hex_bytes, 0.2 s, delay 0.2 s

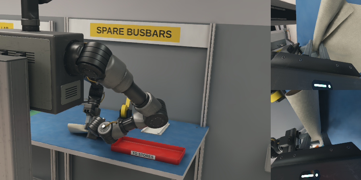R -207 587 1485, -25 44 86, -22 84 -50, 35. L -230 581 1498, -14 84 -53, 34 54 77, 23. Base. Camera 1514, 1 23 97, 100 -4 0

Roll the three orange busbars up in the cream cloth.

8028017F9800800800E69800800800800800800FFF800800800
